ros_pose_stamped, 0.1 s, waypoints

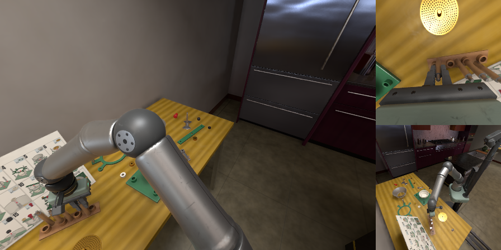R 402 440 78, 0 0 -100, -18 98 0, 14. Base. Camera 15 127 703, 75 -21 -62, -26 -96 0
pose: {position: {x: 0.4017, y: 0.4397, z: 0.0776}, orientation: {x: 0.093, y: -0.996, z: -0.001, w: 0.001}}
gripper: {position: 0.0137}
base: {forward: 0.0000, left: 0.0000, turn_left: 0.000}

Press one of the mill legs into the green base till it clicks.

pose: {position: {x: 0.4025, y: 0.4385, z: 0.1194}, orientation: {x: 0.092, y: -0.996, z: -0.004, w: 0.002}}
gripper: {position: 0.0000}
